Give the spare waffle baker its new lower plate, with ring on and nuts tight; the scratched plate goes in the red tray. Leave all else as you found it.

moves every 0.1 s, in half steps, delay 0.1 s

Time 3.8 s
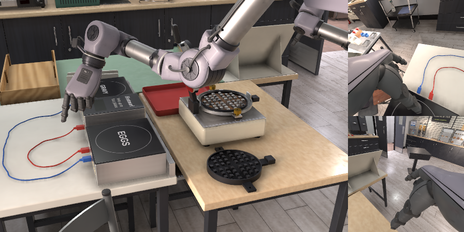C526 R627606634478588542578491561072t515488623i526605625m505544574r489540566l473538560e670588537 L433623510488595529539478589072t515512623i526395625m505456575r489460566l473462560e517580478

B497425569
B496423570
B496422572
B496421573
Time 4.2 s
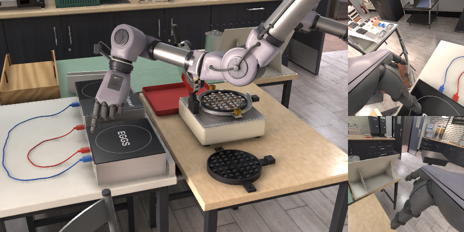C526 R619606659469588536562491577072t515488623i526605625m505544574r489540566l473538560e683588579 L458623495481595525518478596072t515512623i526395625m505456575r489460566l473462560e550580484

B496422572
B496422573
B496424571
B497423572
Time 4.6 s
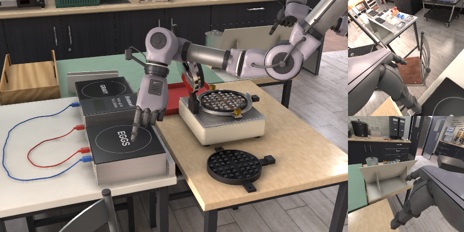C526 R608606678463588529547491588072t515488623i526605625m505544574r489540566l473538560e686588606 L480623487477595522500478598072t515512623i526395625m505456575r489460566l473462560e570580491

B496424570
B496426568
B496428567
B496432564
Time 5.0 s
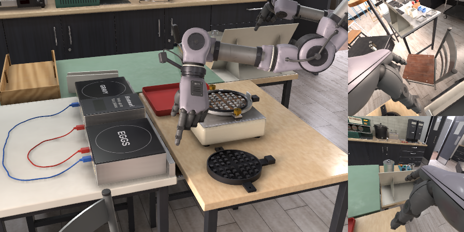C526 R593606696458588521529491595072t515488623i526605625m505544574r489540566l473538560e684588641 L506623483473595517481478596072t515512623i526395625m505456575r489460566l473462560e593580505

B496434562
B496436559
B496440554
B497444552
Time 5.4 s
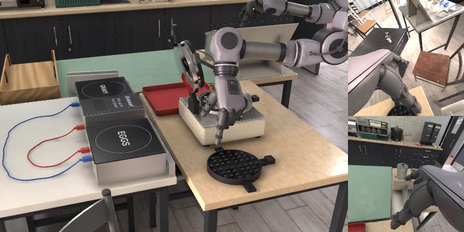C526 R577606708455588514512491599072t515488623i526605625m505544574r489540566l473538560e675588671 L528623484471595512464478591072t515512623i526395625m505456575r489460566l473462560e610580521

B497449548
B497452545
B496457539
B496461536
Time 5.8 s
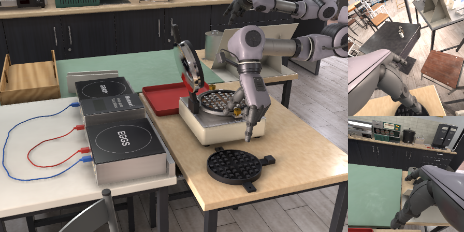C526 R563606716454588507498491600072t515488623i526605625m505544574r489540566l473538560e665588694 L545623487469595508452478585072t515512623i526395625m505456575r489460566l473462560e622580536

B497466532
B498471528
B498476522
B498480518
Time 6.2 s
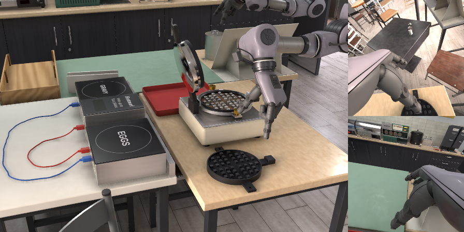C526 R553606720453588503489491599072t515488623i526605625m505544574r489540566l473538560e657588708 L556623490469595505445478580072t515512623i526395625m505456575r489460566l473462560e629580547

B498486513
B499492508
hold
hold
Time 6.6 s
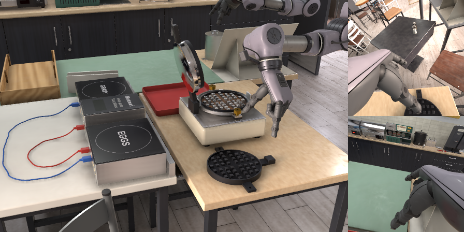C526 R549606721453588501486491599072t515488623i526605625m505544574r489540566l473538560e653588714 L560623492469595504442478578072t515512623i526395625m505456575r489460566l473462560e631580551

hold
hold
hold
R499502494505494503500t500502501i500498501 L499506504491506502500t500498501i500502501
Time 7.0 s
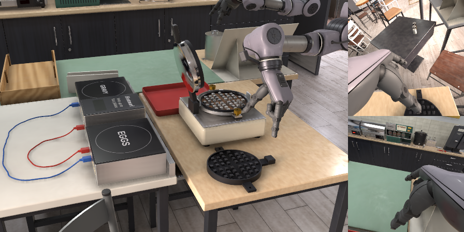C526 R549606721453588501486491599072t515488623i526605625m505544574r489540566l473538560e653588714 L560623492469595504442478578072t515512623i526395625m505456575r489460566l473462560e631580551

R497506487511488508500t500505501i499495501 L498510508481514504500t500495501i499505501
R497510477518482512500t500508501i499491501 L501516516468526506500t500492501i499509501
R493510466524474513500t500511501i499490500 L499516524458536506500t500489501i499510500
R491514445530460514500t500512501i499490500 L498512538447548508500t500488501i499510500
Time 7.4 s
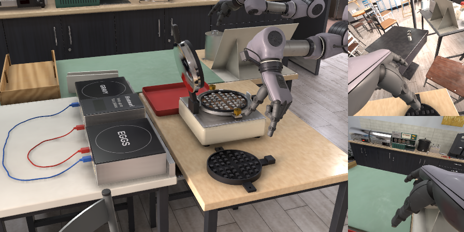C526 R548607718448585505477480595063t515493624i525598626m505544574r489540566l473538560e656589710 L560625493466594492454490588063t515507624i525402626m505456575r489460566l473462560e635583556

R490516429534448515500i499490500 L496506552443560511500i499510500
R489520412534438515500i499490500 L495504566445570511500i499510500
R487526402530432512500t500501498i499489500 L494502570449574510500t500499498i499511500
R486530399524428511500t500504499i499489500 L492502570458574508500t500496499i499511500
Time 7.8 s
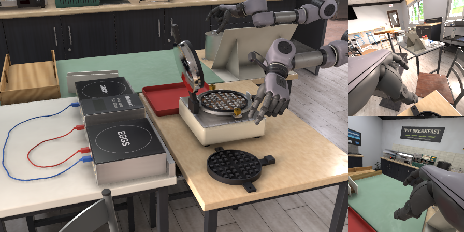C526 R546611702439579503448457573046t515504625i524585626m505544574r489540566l473538560e666589700 L558626504453585475494525597046t515496625i524415626m505456575r489460566l473462560e652592569

R486530397520424510500t500508500i500494500 L494506568466576507500t500492500i500506500
R490532400514418509500t500510500i500495500 L498510569474580507500t500490500i500505500
R492528409511420506500t500510500i500496500 L501512566480578508500t500490500i500504500
R496520428507432506500t500508500e473496552 L503508556486566507500t500492500
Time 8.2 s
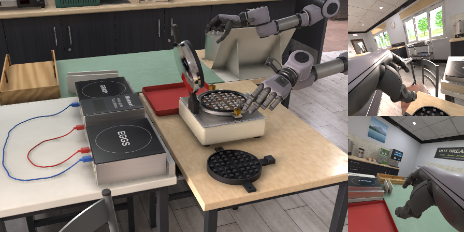C526 R543617680438576481422445531033t515512625i523576626m505544574r489540566l473538560e669588701 L557627518439578486541547579033t515488625i523424626m505456575r489460566l473462560e670594571

R497510446503446505500t500502499i500494499l500500499 L506506542491552504500t500498499i500506499m500500499r500500499l500500499
R498508459504454503500t501517497i498480495m500500498r500501498l500500498 L505500536495544503500t501483497i498520495m500500497r500500497l500500498
R499506457505452505500t499500500i500501500m500499500r500501500l500500499 L507500538495548503500t499500500i500499500m500501500r500501500l500500499
R499506445507440506500t500500501m500500501r500500501l500500501 L512496551493562503500t500500501m500500501r500500501l500500501
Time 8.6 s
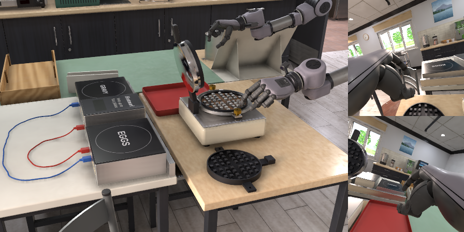C526 R543620668447576462419442497015t516523623i522563623m505544573r489540565l473538559e664587710 L558628528434575504564553556015t516477623i522437623m505456573r489460565l473462559e679593565

R497504432511426508500m500500501r500499501l500500501 L515492566487576502500l500500501
R497504426516420509500t500498500 L516484583484584501500t500502500
R499506422520422510500 L512480590480584500500i500499500
R501512416527422509500 L512484600472586498500
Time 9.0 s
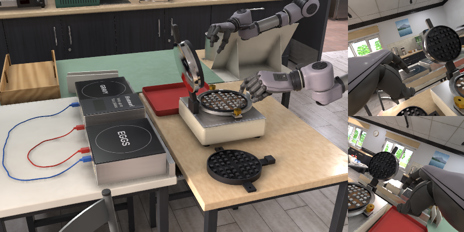C526 R544621653465577447435439454024t515519625i523573626m505544574r489540566l473538560e651589713 L561626544443577528582557511024t515481625i523427626m505456575r489460566l473462560e682590555

R499516416529426508500 L511492604465586499500
R497514426527436506500 L506498589466574497500
R500512441524450505500 L505502568470558496500
R501508457520464502500 L504504550474542497500
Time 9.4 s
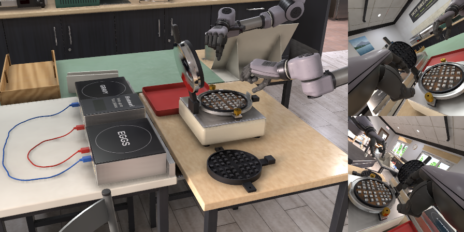C526 R545625637485586451470449419024t515519624i523574626m505544574r489540566l473538560e632591705 L564625564462586535573551454024t515481624i523426625m505456575r489460566l473462560e675590552

R500504471514474501500 L501504533482530496500
R498500487 L501502515491516496500
L499500504
hold
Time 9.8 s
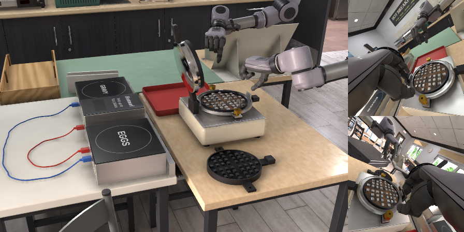C526 R545626632491590457483456412024t515519624i523574626m505544574r489540566l473538560e624591699 L564626570469590530564543436024t515481624i523426625m505456575r489460566l473462560e669591553

L500500500502500500500
hold
hold
R500502500 L500502500
R500514500e500514500 L500514500e500514500
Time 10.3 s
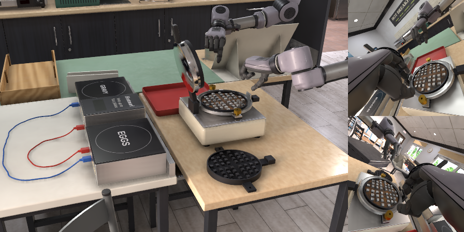C526 R545626632492590457483456412024t515519624i523574626m505544574r489540566l473538560e624591699 L564626570469590531564544437024t515481624i523426625m505456575r489460566l473462560e669591553

R500530500e500532500 L500530500e500532500
R500544500e500544500 L500544500e500544500
R500550500e500544500 L500550500e500546502
R500546500e500542500 L500546500e500544502
